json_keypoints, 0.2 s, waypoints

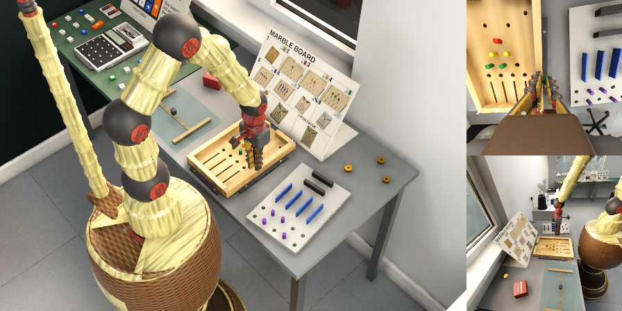R 413 -35 85, 0 -2 -100, -4 -100 2, 9. Camera -386 -840 1499, 42 48 -77, 71 -70 -5
{"arm": {"points": [413.0, -32.8, 204.7, 413.2, -20.5, 84.5, 412.0, -49.4, 85.0]}}

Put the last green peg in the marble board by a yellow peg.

{"arm": {"points": [433.7, 16.0, 201.2, 434.3, 26.1, 81.2, 433.4, 6.1, 81.2]}}
